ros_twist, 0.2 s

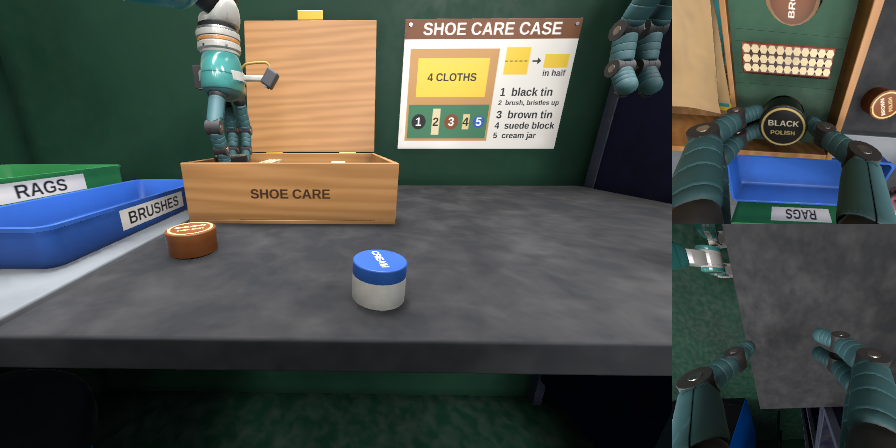R 435 -293 180, 0 -1 -100, 100 -1 0, 63, tips 0 -41 145, 12 40 147, -12 40 147. L 642 171 96, 0 0 -100, -100 -1 0, 45, tips 0 32 145, 12 -30 146, -12 -31 147. Base. Head 0 17. Camera 182 0 124, 96 0 -29, 0 -100 0

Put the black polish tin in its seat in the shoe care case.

right_twist: {linear: {x: 0.000, y: 0.000, z: 0.000}, angular: {x: 0.00, y: 0.00, z: 0.00}}
right_gripper: {position: 0.064}
right_thumb: {thumb_x: 0.000, thumb_y: 0.000, thumb_z: 0.000}
right_index: {index_x: 0.000, index_y: 0.000, index_z: 0.000}
right_middle: {middle_x: 0.000, middle_y: 0.000, middle_z: 0.000}
left_twist: {linear: {x: 0.000, y: 0.000, z: -0.016}, angular: {x: 0.00, y: 0.00, z: 0.00}}
left_gripper: {position: 0.030}
left_thumb: {thumb_x: 0.000, thumb_y: 0.000, thumb_z: 0.000}
left_index: {index_x: 0.000, index_y: 0.000, index_z: 0.000}
left_middle: {middle_x: 0.000, middle_y: 0.000, middle_z: 0.000}
cmd_vel: {linear: {x: 0.000, y: 0.000}, angular: {z: 0.00}}
head: {pan: 0.00, tilt: 0.00}
